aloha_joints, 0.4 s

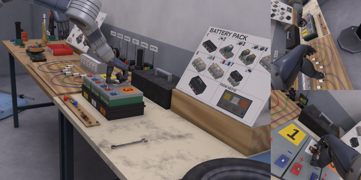R joints 39 72 -118 83 30 -45 78, 554 -160 95, 0 0 -100, 100 2 0, 15, tips 18 26 106, 17 68 107, 7 44 74, -10 40 66, -21 39 59. L joints 68 68 -80 99 85 -88 -47, 420 270 251, -7 25 -97, -25 93 26, 85, tips 15 3 124, 21 -97 125, 4 -97 125, -12 -98 122, -27 -94 107. Torso joints 685. Base. Camera -91 -1344 534, 50 80 -32, 86 -51 6
[1.188, 1.181, -1.392, 1.727, 1.487, -1.534, -0.824, 0.88, 0.015, 0.003, 0.124, 0.021, -0.097, 0.125, 0.004, -0.097, 0.125, -0.012, -0.098, 0.122, -0.027, -0.094, 0.107, 0.677, 1.250, -2.052, 1.452, 0.530, -0.789, 1.366, 0.15, 0.018, 0.026, 0.106, 0.017, 0.068, 0.107, 0.007, 0.044, 0.074, -0.010, 0.040, 0.066, -0.021, 0.039, 0.059, 0.685, 0.000, 0.000, 0.000]

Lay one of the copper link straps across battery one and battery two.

[1.187, 1.181, -1.391, 1.725, 1.487, -1.534, -0.824, 0.89, 0.015, 0.003, 0.124, 0.021, -0.097, 0.125, 0.004, -0.097, 0.125, -0.012, -0.098, 0.122, -0.028, -0.097, 0.106, 0.676, 1.244, -2.054, 1.447, 0.527, -0.786, 1.367, 0.12, 0.017, 0.029, 0.105, 0.018, 0.062, 0.105, 0.007, 0.044, 0.072, -0.010, 0.040, 0.064, -0.021, 0.039, 0.057, 0.685, 0.000, 0.000, 0.000]
